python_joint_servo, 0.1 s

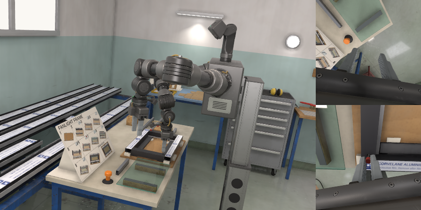R joints 79 -18 -115 97 -69 -13 11, 319 76 908, 0 0 -100, 22 -97 0, 12. L joints 125 67 -124 125 -81 9 5, 393 442 1126, 0 0 -100, -65 76 0, 50. Torso joints 875. Base. Camera 64 1695 1593, 19 -95 -25, -97 -22 11
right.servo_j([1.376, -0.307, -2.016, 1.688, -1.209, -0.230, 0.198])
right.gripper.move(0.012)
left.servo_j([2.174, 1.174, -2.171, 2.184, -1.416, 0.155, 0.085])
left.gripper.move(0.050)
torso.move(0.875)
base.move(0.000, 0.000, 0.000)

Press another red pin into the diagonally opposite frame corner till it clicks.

right.servo_j([1.364, -0.308, -2.026, 1.674, -1.201, -0.238, 0.187])
right.gripper.move(0.000)
